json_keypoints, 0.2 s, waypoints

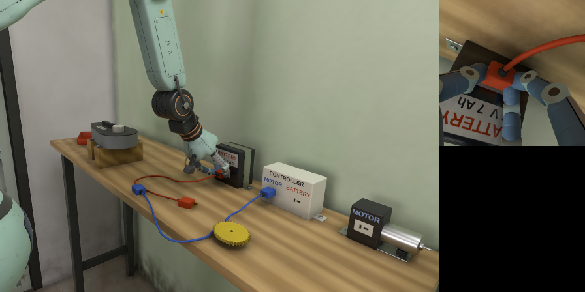R 541 -65 45, 62 -4 -78, 14 99 5, 14, tips 0 -35 146, 7 0 147, -2 1 146. Base. Camera -72 -582 335, 74 62 -26, 65 -76 5
{"arm": {"points": [466.8, -59.2, 139.4, 539.0, -81.2, 44.6, 543.6, -47.8, 46.3], "thumb": [0.0, -34.9, 145.5], "index": [7.1, 0.2, 147.2], "middle": [-2.4, 1.1, 146.4]}, "base": [0.0, 0.0, 0.000]}

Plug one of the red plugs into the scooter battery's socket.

{"arm": {"points": [479.2, -61.3, 136.9, 552.8, -91.1, 43.3, 558.7, -39.9, 45.8], "thumb": [0.0, -10.7, 136.8], "index": [-26.0, -15.2, 119.5], "middle": [26.4, -15.7, 118.9]}, "base": [0.1, 0.0, 0.000]}
